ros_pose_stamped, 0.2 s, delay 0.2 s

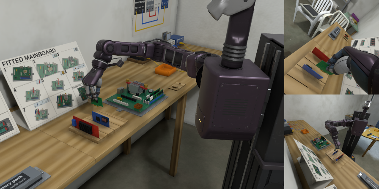R 493 -221 147, -4 -7 -100, 54 84 -8, 0, tips 13 33 105, 21 42 105, 6 44 105, -8 34 48, -18 34 44. Base. Camera 317 779 651, -1 -90 -43, -100 -1 5
pose: {position: {x: 0.4933, y: -0.2205, z: 0.1471}, orientation: {x: -0.282, y: -0.958, z: 0.041, w: 0.011}}
gripper: {position: 0.0000}
thumb: {thumb_x: 0.0128, thumb_y: 0.0334, thumb_z: 0.1047}
index: {index_x: 0.0208, index_y: 0.0423, index_z: 0.1055}
middle: {middle_x: 0.0055, middle_y: 0.0436, middle_z: 0.1054}
ring: {ring_x: -0.0080, ring_y: 0.0341, ring_z: 0.0480}
little: {little_x: -0.0179, little_y: 0.0340, little_z: 0.0439}
base: {forward: 0.0000, left: 0.0000, turn_left: 0.000}

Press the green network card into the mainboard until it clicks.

pose: {position: {x: 0.4592, y: -0.3219, z: 0.1322}, orientation: {x: -0.299, y: -0.954, z: 0.025, w: 0.000}}
thumb: {thumb_x: 0.0151, thumb_y: 0.0463, thumb_z: 0.1000}
index: {index_x: 0.0181, index_y: 0.0356, index_z: 0.1029}
middle: {middle_x: 0.0044, middle_y: 0.0371, middle_z: 0.1021}
ring: {ring_x: -0.0090, ring_y: 0.0351, ring_z: 0.0470}
little: {little_x: -0.0179, little_y: 0.0350, little_z: 0.0429}
